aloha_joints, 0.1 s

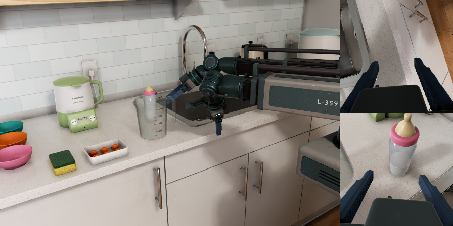R joints -30 144 144 26 -43 -34, 765 318 999, 48 62 -62, 79 -61 0, 80. L joints 27 2 9 35 -78 -139, 523 258 956, 44 -41 -80, -81 20 -55, 62. Torso joints 658. Camera -271 901 1386, 81 -46 -35, -51 -86 -4
[0.467, 0.002, 0.009, 0.613, -1.362, -2.434, 0.77, -0.515, 0.144, 0.144, 0.460, -0.756, -0.596, 1.00, 0.658]

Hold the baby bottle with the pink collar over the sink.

[0.472, 0.002, 0.008, 0.625, -1.362, -2.440, 0.77, -0.514, 0.143, 0.143, 0.470, -0.746, -0.605, 1.00, 0.638]
